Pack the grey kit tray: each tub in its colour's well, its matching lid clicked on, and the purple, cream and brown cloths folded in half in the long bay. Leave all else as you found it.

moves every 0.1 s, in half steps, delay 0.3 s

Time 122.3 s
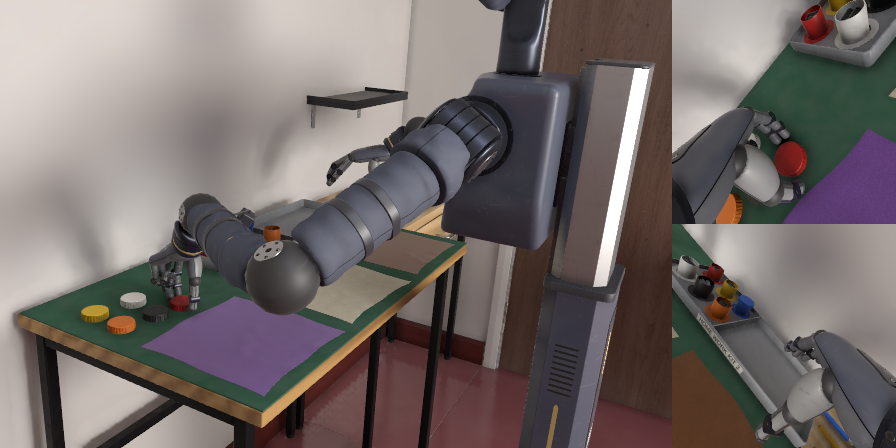C518 R514607646471596502405471508096t515488623i521606624m504606625r487607622l472604602e627549658 L432633528500600500564500423058t515490624i523417625m506417625r490460566l479461559e484582439

Lt500494500i500505500m500505500
hold
Li500505500m500505500
Lt500496500i500505500m500505500
Lt500496500i500505500m500505500
Lt500496500i500505500m500505500
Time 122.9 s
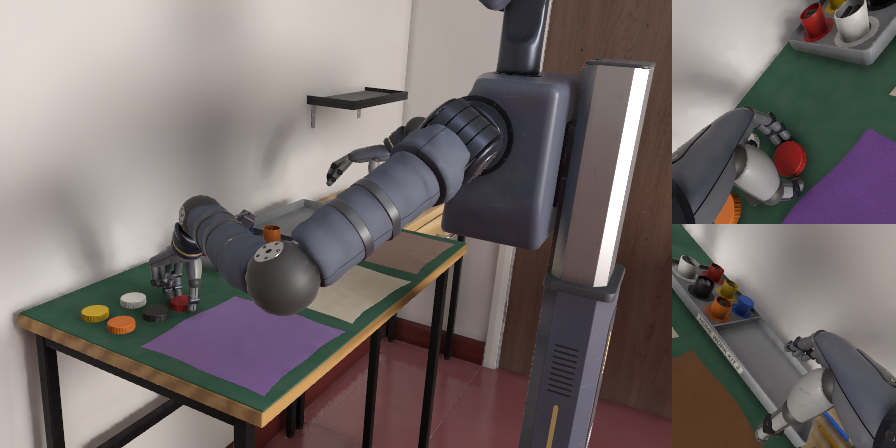C518 R514607646471596502405471507096t515488623i521606624m504606625r487607622l472604602e627549658 L432634528500600500564500423050t515486624i523420625m506420625r490460566l479461559e485582439

Lt500501500i500505500m500505500
Lt500494499i500503499m500503499
Lt502477495i499509498m500509497r500499498l500499498
Lt503463489i499514496m499514494r500500497l500500497
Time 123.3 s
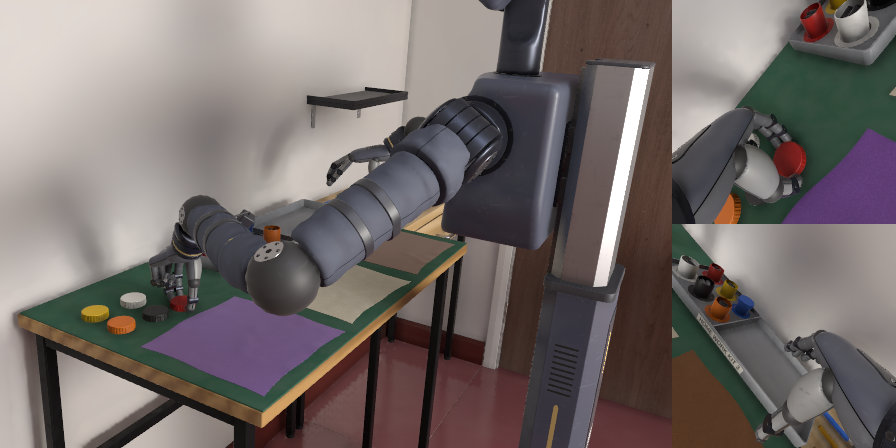C518 R514607646471596502405471508096t515488623i521606624m504606625r487607622l472604602e627549658 L432634528500600500564500423042t515483624i523426625m506425625r490460566l479461559e485582439

Lt504461487i498517496m499517494r500500497l501500497
Lt504462487i498520495m499520493r500500497l501499498
Lm500520493r500500497l501499498
Lr500500497l500500498
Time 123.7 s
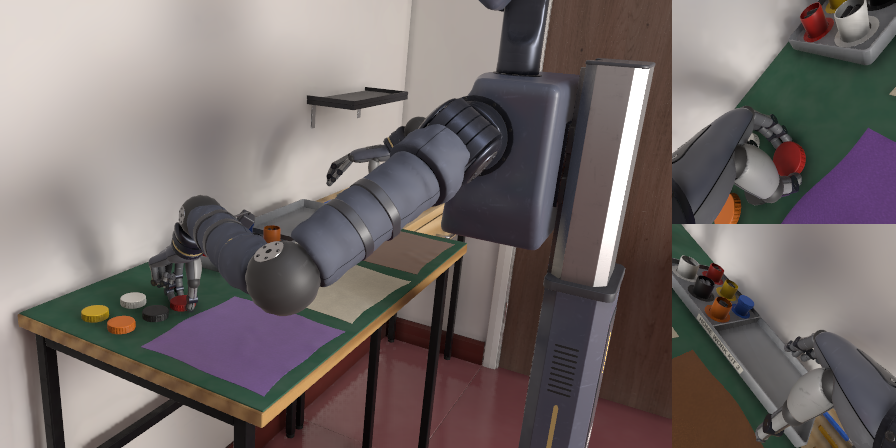C518 R514607646471596502405471507096t515488623i521606624m504606625r487607622l472604602e627549658 L432634528500600500564500423038t515480624i524427625m506427625r490460564l479461557e485582439

Lt503461486r500500497l500500498
L501496502
L500490500r499499498l500499498
L500480500
